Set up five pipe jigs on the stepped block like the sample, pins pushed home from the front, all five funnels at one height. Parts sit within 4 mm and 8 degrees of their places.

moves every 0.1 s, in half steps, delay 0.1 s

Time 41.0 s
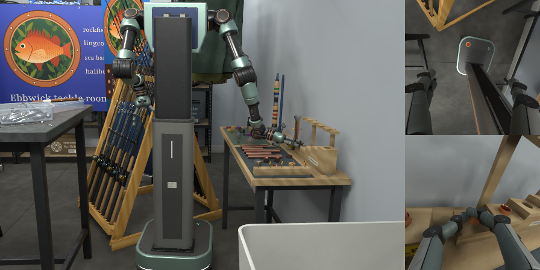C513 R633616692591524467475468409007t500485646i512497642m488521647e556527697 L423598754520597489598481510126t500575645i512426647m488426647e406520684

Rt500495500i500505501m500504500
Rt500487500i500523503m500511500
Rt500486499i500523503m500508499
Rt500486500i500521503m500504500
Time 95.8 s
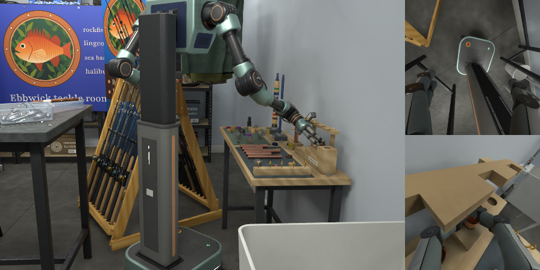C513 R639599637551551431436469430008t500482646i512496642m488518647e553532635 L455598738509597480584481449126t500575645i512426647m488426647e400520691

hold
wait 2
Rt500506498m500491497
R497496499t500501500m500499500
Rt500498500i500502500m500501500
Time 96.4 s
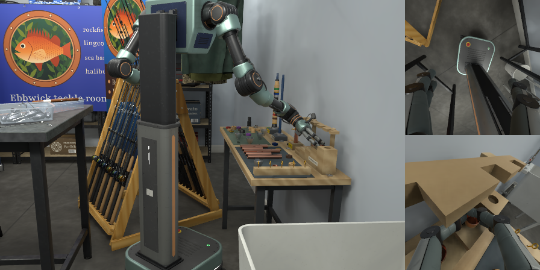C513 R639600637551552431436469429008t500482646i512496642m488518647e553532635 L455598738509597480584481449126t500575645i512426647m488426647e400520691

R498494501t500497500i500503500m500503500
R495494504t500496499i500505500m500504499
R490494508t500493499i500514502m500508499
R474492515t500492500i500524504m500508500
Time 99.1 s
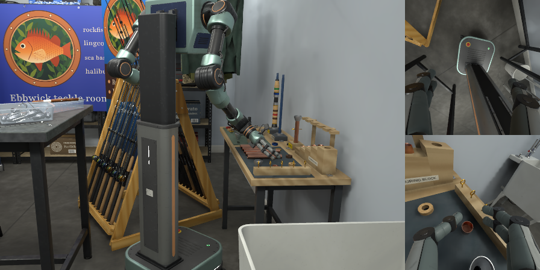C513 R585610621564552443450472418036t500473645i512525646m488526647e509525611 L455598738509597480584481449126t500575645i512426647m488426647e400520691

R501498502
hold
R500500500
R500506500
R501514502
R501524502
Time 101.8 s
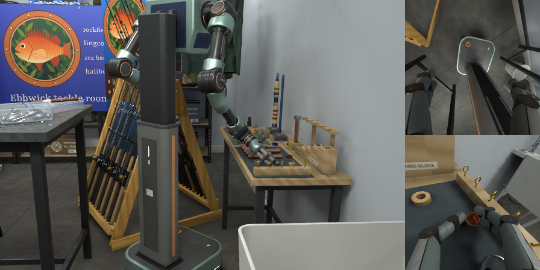C513 R585620621564552443450472418018t500479646i512509647m488519647e511529618 L455598738509597480584481449126t500575645i512426647m488426647e400520691

Ri500495500
Rt500504499i500499499m500497499
Rt500509497i500496498m500493498
Rt500514495i500493496m500489496
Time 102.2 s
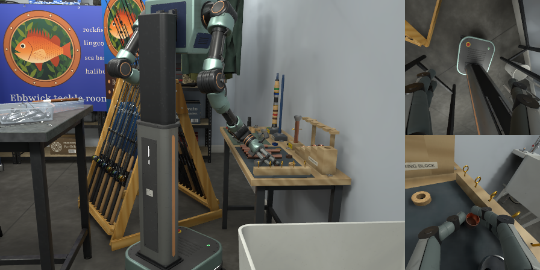C513 R585620621564552443450472418014t500481645i512506646m488519647e511529618 L455598738509597480584481449126t500575645i512426647m488426647e400520691

Rt500513495i500493496m500488496
R500496500i500494497m500486496
R500492500m500485495
R502480499
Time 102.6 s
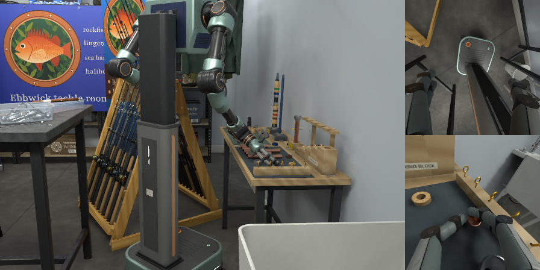C513 R585619621564552443450472418008t500484644i512499642m488520647e511529618 L455598738509597480584481449126t500575645i512426647m488426647e400520691

R509466501500498500500
R523454499500494500500
R543450500499490498500
R565450500499486498500
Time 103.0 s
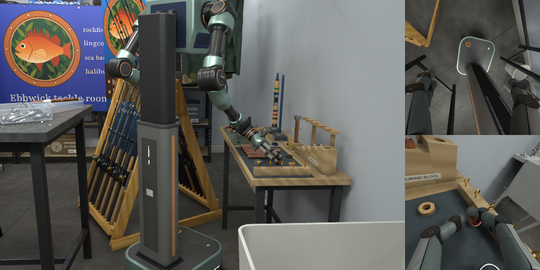C513 R590610621566551446453472416008t500484644i512498642m488520647e513525610 L455598738509597480584481449126t500575645i512426647m488426647e400520691

R581450498500482500500
R587452496500480500500
R588450495499478498500
R585452496500480500500
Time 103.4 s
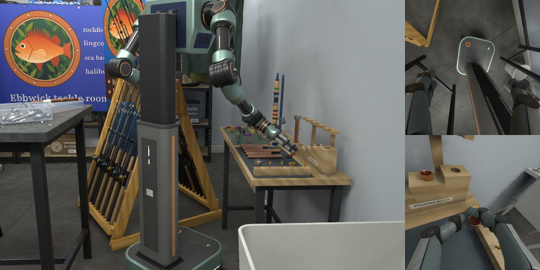C513 R607601620573551455464472411008t500484644i512498642m488520647e523520602 L455598738509597480584481449126t500575645i512426647m488426647e400520691

R585454498500482500500
R584460501498482501500
R581470498498486501500
R574482496500492500500
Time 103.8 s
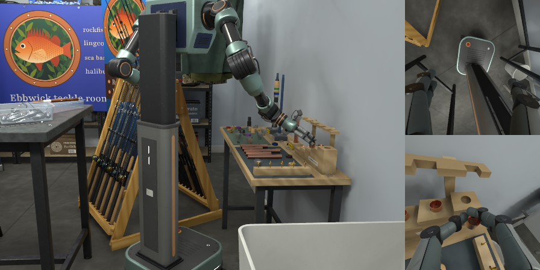C513 R626592620578552465477472407008t500484644i512498642m488520647e540511594 L455598738509597480584481449126t500575645i512426647m488426647e400520691

R563494496500496500500
R547498494
R528498495
R513498499
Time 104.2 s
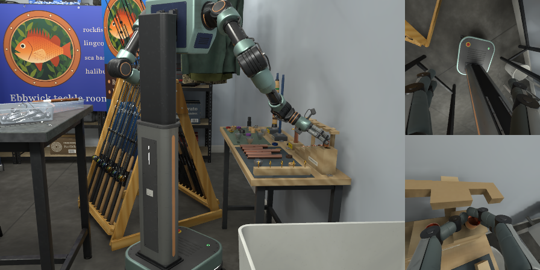C513 R639591618579552467480471406008t500484644i512498642m488520647e550508595 L455598738509597480584481449126t500575645i512426647m488426647e400520691

hold
Rt500509497m500484494
R498498501
hold
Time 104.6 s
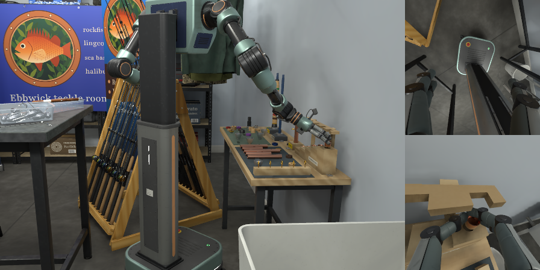C513 R640591618579552467480472406008t500484644i512498642m488520647e551508596 L455598738509597480584481449126t500575645i512426647m488426647e400520691

hold
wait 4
R496498501
hold
hold
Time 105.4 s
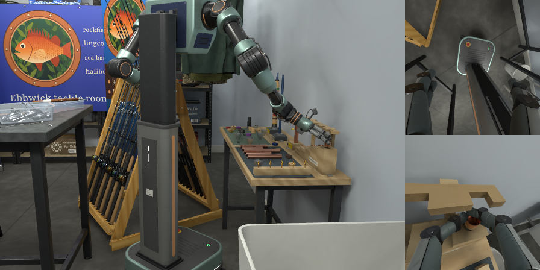C513 R640591618579552467480472406008t500483645i512498642m488519647e550508596 L455598738509597480584481449126t500575645i512426647m488426647e400520691

hold
R499500503498500501500
R500504504496500501500
R500508506496500501500
R500510506496500501500
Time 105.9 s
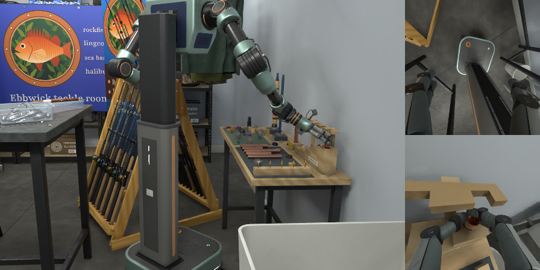C513 R640592619579552466480470407008t500483645i512498642m488519647e550509597 L455598738509597480584481449126t500575645i512426647m488426647e400520691

R500510504496498501500
R499512503
R498508501
R497508499
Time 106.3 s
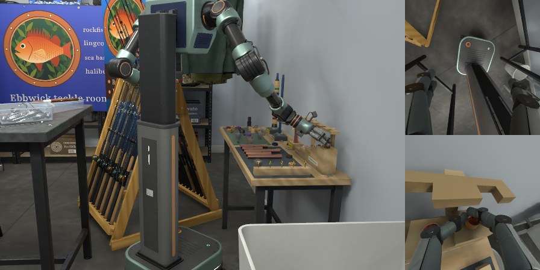C513 R640594619579552466481468407008t500484645i512498642m488520647e549513599 L455598738509597480584481449126t500575645i512426647m488426647e400520691

R497506499501502502500
hold
hold
R497500499m500483494
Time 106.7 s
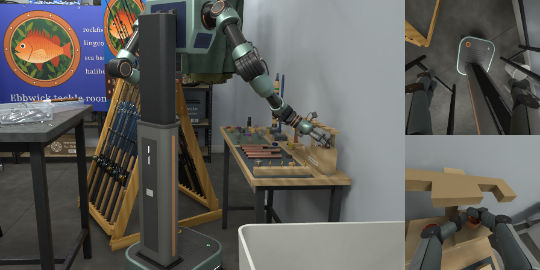C513 R640595619578552466481468407008t500484644i512498642m488520647e549513599 L455598738509597480584481449126t500575645i512426647m488426647e400520691

R497496499
R497490499500498500500
R497484499500496500500
R498482501500488500500
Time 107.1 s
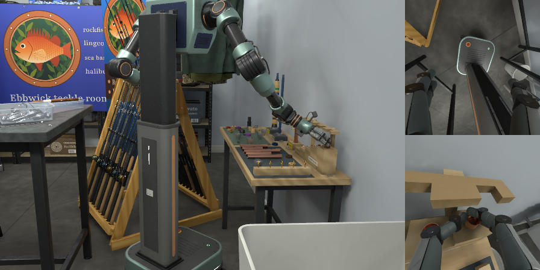C513 R640594619578552467482468407008t500484645i512498642m488519647e549512598 L455598738509597480584481449126t500575645i512426647m488426647e400520691

R497486499500478500500
R495492498499470498500
R495496498499468498500
R497498497500466500500
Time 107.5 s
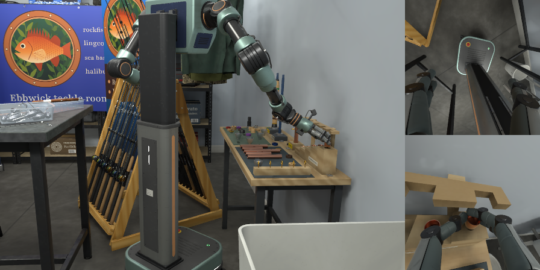C513 R639592619583552481498468405008t500484645i512498642m488519647e550505593 L455598738509597480584481449126t500575645i512426647m488426647e400520691

R499498498500464500500
R497498499500464500500
R496498500500468500500
R497498499500476500500
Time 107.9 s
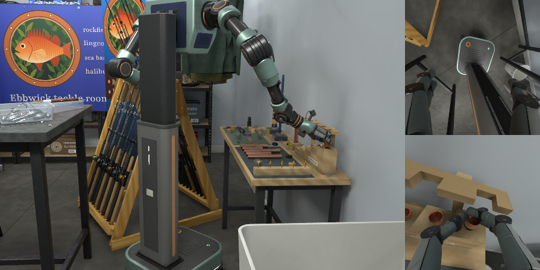C513 R639592619585552504523468408008t500484645i512498642m488519647e552497589 L455598738509597480584481449126t500575645i512426647m488426647e400520691

R497498499500484500500
R498498501500492500500
hold
hold
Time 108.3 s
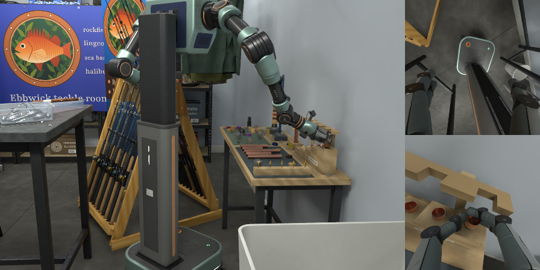C513 R639592619584552512533468411008t500484645i512498642m488519647e553495588 L455598738509597480584481449126t500575645i512426647m488426647e400520691

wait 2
R498500501499500498500
R499502503500500496500
R499506503500500496500
R499508503500500496500
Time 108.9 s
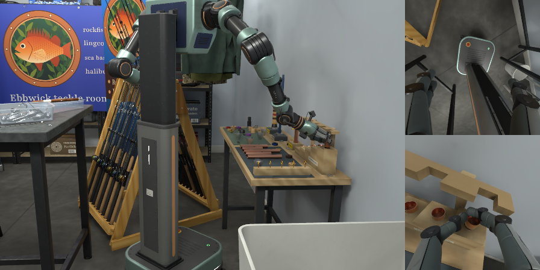C513 R639592619585551512532468411008t500484645i512498642m488519647e552496588 L455598738509597480584481449126t500575645i512426647m488426647e400520691

R499508503500498496500
R498510501
R498506501
R498502501
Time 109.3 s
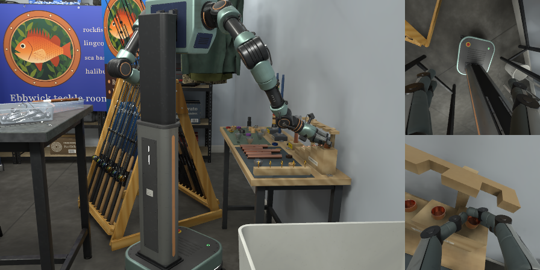C513 R639595619587548513532467411008t500484645i512498642m488519647e549501590 L455598738509597480584481449126t500575645i512426647m488426647e400520691

R498502501
hold
hold
hold
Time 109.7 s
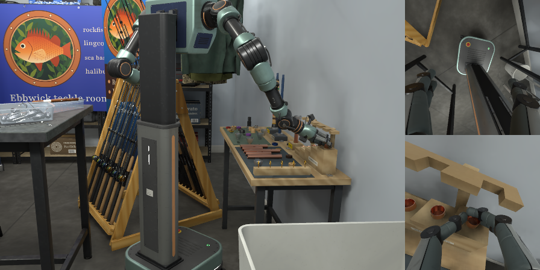C513 R639595619586548513532467411008t500484645i512498642m488519647e549501590 L455598738509597480584481449126t500575645i512426647m488426647e400520691

Rt500505498m500491497
Rt500501500m500499500
Rt500498500i500502500m500501500
Rt500497500i500503500m500502500
Rt500495500i500505500m500503499
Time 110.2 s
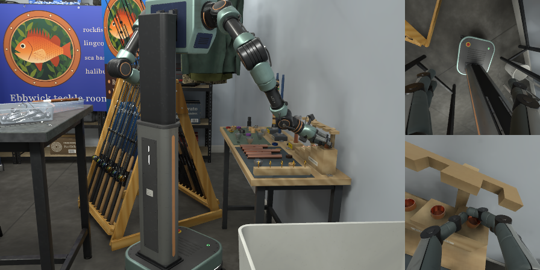C513 R639595619586548513532467411010t500483645i512498642m488521647e549501590 L455598738509597480584481449126t500575645i512426647m488426647e400520691

R499498503t500491500i500514502m500506499
Rt500490501i500520504m500506500
Rt500489501i500519504m500503500
Rt500490502i500513503m500498500
